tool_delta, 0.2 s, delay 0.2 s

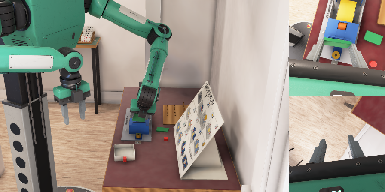R -235 572 1091, 1 100 1, 79 -1 62, 50. L -20 785 1518, -17 79 60, 98 17 6, 59. Base. Camera 902, 0 41 91, 100 0 0

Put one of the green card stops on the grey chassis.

R500500500 L506495508479515495490 B500500500
